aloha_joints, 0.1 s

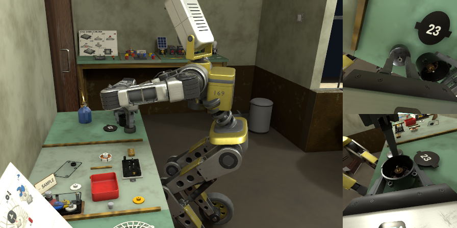R joints 60 32 -82 63 143 -80 74, 428 -65 20, -44 83 -34, 89 47 0, 72. L joints 80 19 -92 105 79 -87 127, 373 17 40, 0 0 -100, 65 -76 0, 30. Torso joints 208. Base. Camera -141 1351 627, 20 -91 -35, -97 -23 2
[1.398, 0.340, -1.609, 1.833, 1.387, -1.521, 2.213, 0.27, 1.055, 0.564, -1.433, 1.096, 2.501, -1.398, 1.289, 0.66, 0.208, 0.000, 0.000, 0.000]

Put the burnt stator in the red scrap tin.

[1.401, 0.340, -1.605, 1.834, 1.391, -1.524, 2.214, 0.27, 1.054, 0.563, -1.434, 1.096, 2.499, -1.397, 1.288, 0.54, 0.208, 0.000, 0.000, 0.000]
